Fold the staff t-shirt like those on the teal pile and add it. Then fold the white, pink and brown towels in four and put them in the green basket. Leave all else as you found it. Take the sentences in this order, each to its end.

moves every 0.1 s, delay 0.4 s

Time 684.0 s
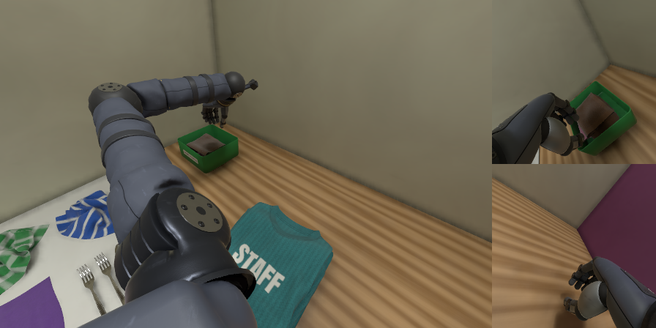C539 R619634201525597509591474532022t515528624i521565625m504565625r488566622l472568610e573568113 L474592429491599511563514423024t515472625i521434625m504433625r487433621l472431609e434543350 E563539

R500493499t500476500i500524500m500519500r500522500l500520499 L506497487500505500500t500524500i500476500m500479500r500477500l499478499
R500492499t500473500i500526500m500521501r500526500l500520496 L507497485500505500500t500526500i500474500m500475500r501482501l500478495
R500491500t500478499i500522499m500525500r500523500l501517494 L508497483500506500500t500523500i500476499m500476500r500475500l501483494
R500490500t500484498i500513499m500521499r500515500l500512495 L509496481500507500500t500516499m500483500l501491496
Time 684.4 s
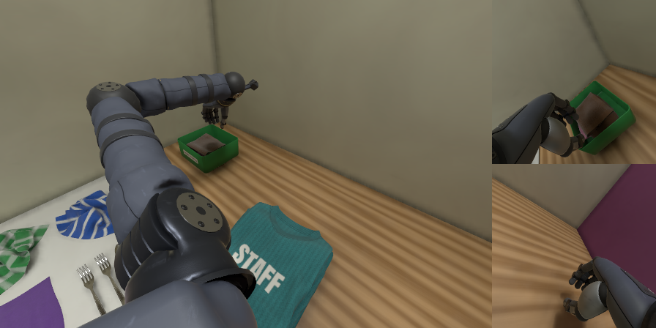C539 R619633201525597509591474532038t515520624i521573625m504573625r488574622l472577610e573567112 L475591427492599511560514422039t515480624i521426625m504426625r487426621l472423610e432542349 E563539

R500488499i500506499r500508499l500507497 L509495479500508500500t500509499l500493496
R500488499i500504499r500505500l500504498 L510496478500508500500l500496498
R500487499t500498500l500503498 L511496477500508500500
R500488499 L511496477499508500500
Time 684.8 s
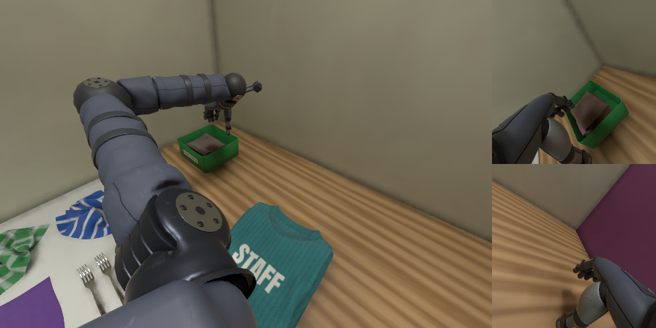C539 R619630201524597509591474532091t515494624i521601625m504599626r488600622l473598605e573565112 L478590421492599512554514417094t515507624i521397625m504399626r488400623l472401605e430540347 E563539

R501490499 L511495477499509500500
R501494500 L510495479500508500500
R500497500 L506498487500505500500
L502500496
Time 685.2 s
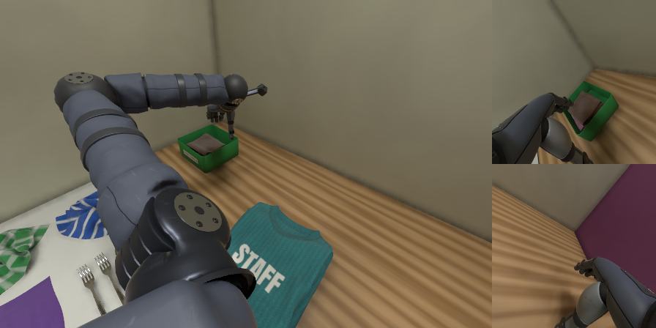C539 R619623201525597509591474532096t515488623i521606624m504607625r488607622l473602604e572560111 L483588410494599513543514411096t515512623i521394624m504394626r487393622l472396603e426536342 E563539

hold
hold
hold
hold
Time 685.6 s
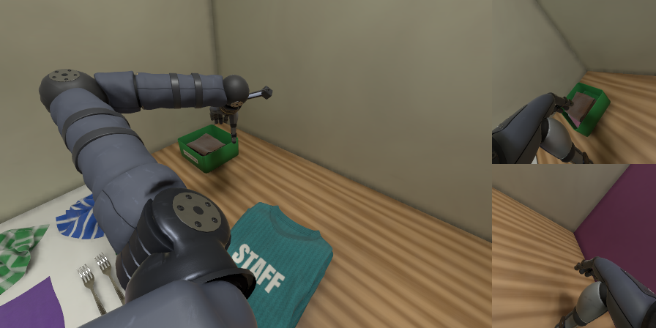C539 R620621201525597509591474532096t515488623i521606624m504607625r488607622l473601604e572559111 L486586404495599513535514408096t515512623i521394624m504394626r487393622l472396602e424534340 E563539

hold
hold
hold
hold
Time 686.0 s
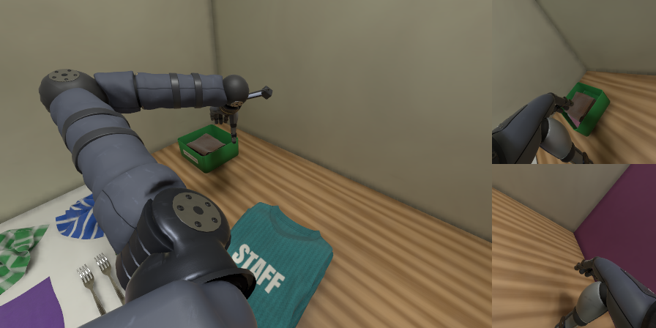C539 R620621200525597509591474532096t515488623i521606624m504607625r488607622l473601604e572559111 L486586404495599513535514408096t515512623i521394624m504394626r487393622l472396602e424534340 E563539

hold
hold
hold
hold
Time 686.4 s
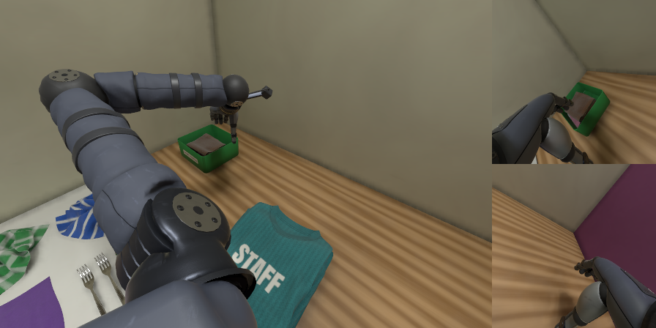C539 R620621200525597509591474532096t515488623i521606624m504607625r488607622l473601604e572559111 L486586404495599513535514408096t515512623i521394624m504394626r487393622l472396602e424534340 E563539

hold
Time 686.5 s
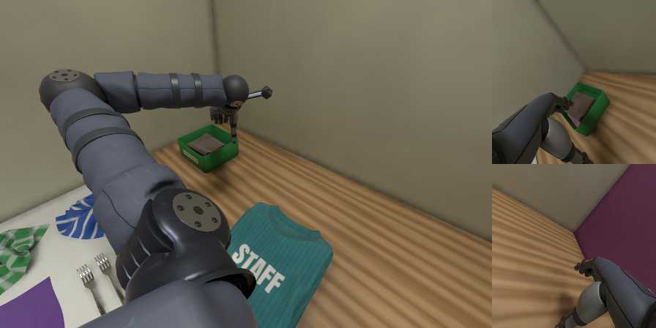C539 R620621200525597509591474532096t515488623i521606624m504607625r488607622l473601604e572559111 L486586404495599513535514408096t515512623i521394624m504394626r487393622l472396602e424534340 E563539

hold
hold
hold
hold
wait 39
done
